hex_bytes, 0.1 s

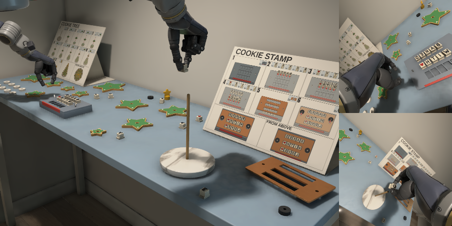R 34 194 887, 1 100 2, 63 -2 78, 2, tips 15 35 124, 16 61 125, 7 45 62, -11 43 56, -22 42 51. L -493 385 1421, 2 100 2, -70 2 -72, 13, tips 15 -27 124, 15 -67 126, 6 -43 74, -10 -41 65, -21 -39 59. Base. Camera 473, 0 34 94, 100 0 0

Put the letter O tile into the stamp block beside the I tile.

94383380880481F73BFFF8008008008008008008008008008008008008008008008057FC801800800800DC1800800800800800800800800800800800800800800800800800800
